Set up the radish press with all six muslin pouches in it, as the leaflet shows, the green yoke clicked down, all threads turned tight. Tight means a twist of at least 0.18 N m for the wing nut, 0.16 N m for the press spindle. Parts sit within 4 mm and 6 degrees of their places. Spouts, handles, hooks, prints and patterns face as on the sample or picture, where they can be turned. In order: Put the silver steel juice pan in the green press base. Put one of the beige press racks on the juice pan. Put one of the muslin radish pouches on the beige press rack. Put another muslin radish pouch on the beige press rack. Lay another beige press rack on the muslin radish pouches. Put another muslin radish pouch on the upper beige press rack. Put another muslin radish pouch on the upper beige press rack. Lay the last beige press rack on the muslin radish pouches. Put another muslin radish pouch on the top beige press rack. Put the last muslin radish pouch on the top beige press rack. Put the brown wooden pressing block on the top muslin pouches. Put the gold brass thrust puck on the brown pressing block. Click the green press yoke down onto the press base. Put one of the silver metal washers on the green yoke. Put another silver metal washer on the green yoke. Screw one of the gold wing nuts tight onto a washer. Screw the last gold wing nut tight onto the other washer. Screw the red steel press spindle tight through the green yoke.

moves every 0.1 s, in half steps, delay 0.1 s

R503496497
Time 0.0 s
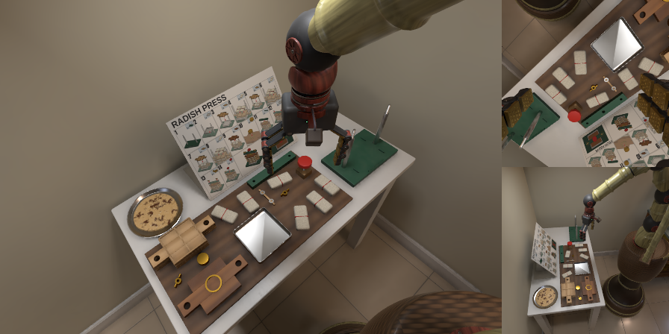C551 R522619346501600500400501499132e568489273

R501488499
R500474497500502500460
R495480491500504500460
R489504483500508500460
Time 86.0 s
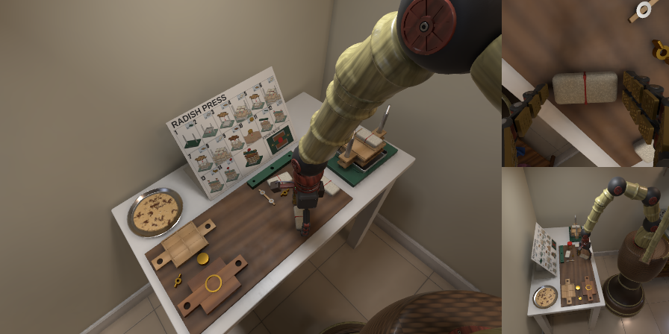C551 R526692353500600501499499600100e548528313

R501496499500500500480
hold
hold
hold
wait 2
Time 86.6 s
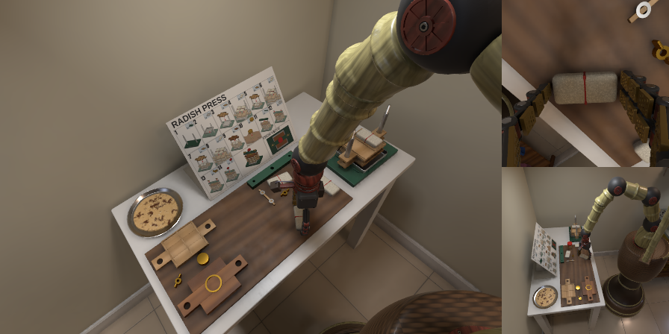C551 R526692353500600500499500600090e548528313

hold
hold
hold
hold
R504482499
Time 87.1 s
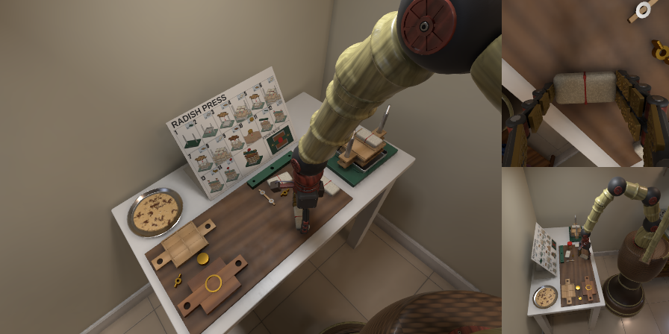C551 R526692353500600500499500600081e548528313

R507464502500498500500
R516440515500494500500
R531424528500490500500
R546418547500484500500
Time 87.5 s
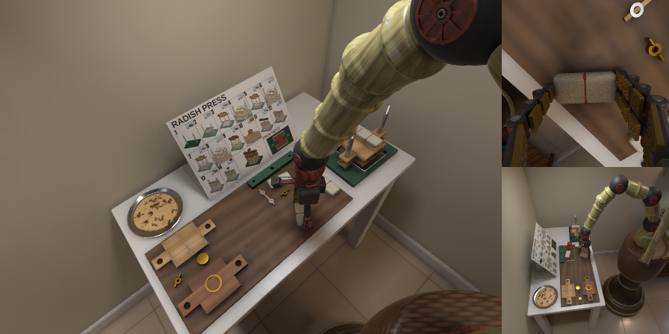C551 R528687354500600500497500600081e551524311

R559420557500482500500
R563422562500478500500
R563422562500476500500
R561420563501474499500
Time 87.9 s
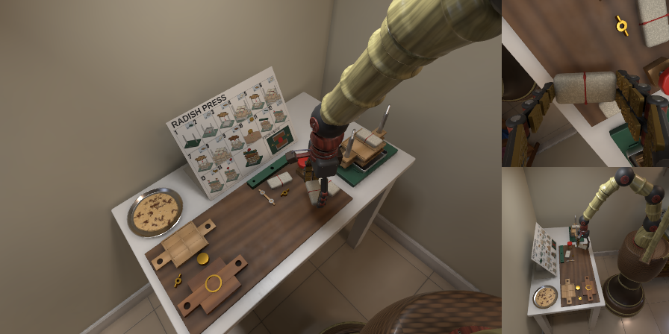C551 R538671365499600500485500599081e561515309

R563422562500474497500
R564424561500472497500
R563422562500472500500
R564426563500474500500
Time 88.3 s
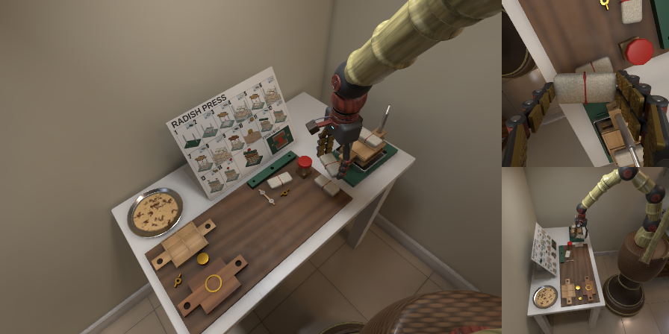C551 R551656378500600500466500594081e569510308

R567432566501476499500
R572448572501476499500
R575466575501478499500
R578486578501480499500
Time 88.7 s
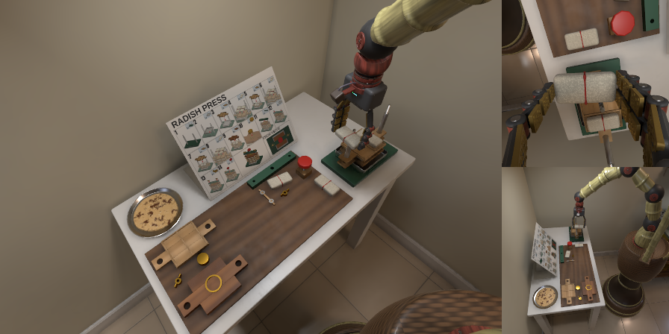C551 R564643392499600500450499587081e576508310

R574504574501484499500
R560530556501490499500
R542556537501494499500
R521578516
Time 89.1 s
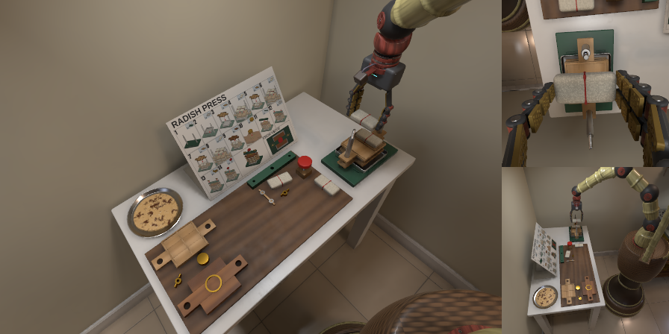C551 R578644407499600500440500580081e582515319

R507588505
R500580497
R499562496
R499538496
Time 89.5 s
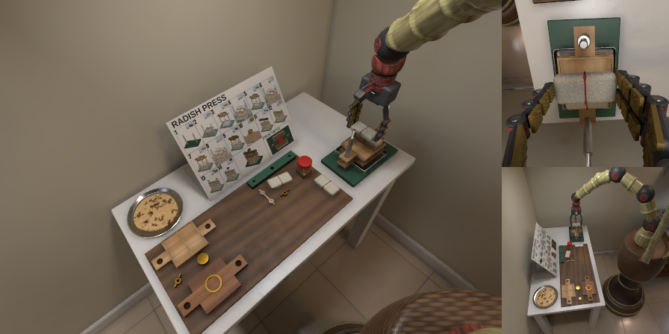C551 R581660410500600500439500579081e583524328

R500522497
hold
R502502496
hold
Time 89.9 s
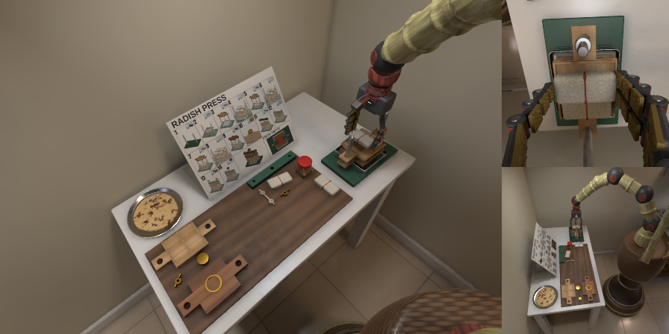C551 R581667410500600500439500579081e583527330

hold
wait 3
R501512499
R501526499
R501534499
